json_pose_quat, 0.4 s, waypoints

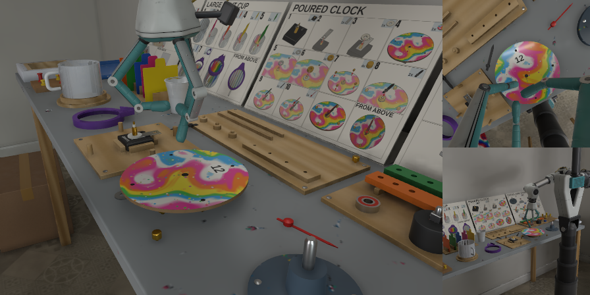R 419 -70 88, 7 2 -100, -91 -40 -8, 8, tips 0 0 200, 13 8 146, -13 8 146. Camera 178 -519 284, 53 75 -39, 82 -58 0
{"arm": {"position": [0.419, -0.070, 0.088], "rotation": [0.029, -0.837, 0.546, -0.025], "gripper": 0.008, "thumb": [0.000, 0.000, 0.200], "index": [0.013, 0.008, 0.146], "middle": [-0.013, 0.008, 0.146]}}

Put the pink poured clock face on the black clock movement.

{"arm": {"position": [0.412, -0.096, 0.061], "rotation": [-0.001, -0.838, 0.546, -0.001]}}
